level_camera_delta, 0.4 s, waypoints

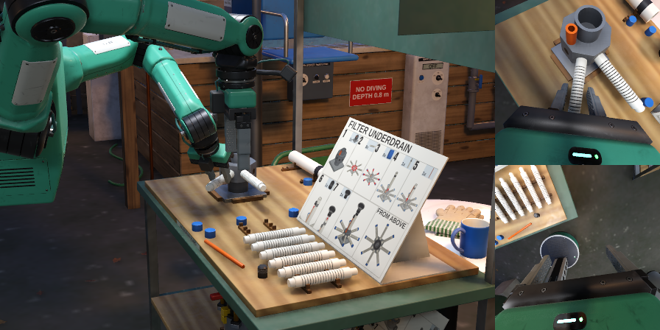R -21 343 1248, 0 100 0, 20 0 -98, 110. L -80 593 1918, 22 82 53, 92 1 -40, 37. Base. Camera 698, 0 28 96, 100 1 0

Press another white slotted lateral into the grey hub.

R500500500500500500500 L507468421501517502500 B500500500
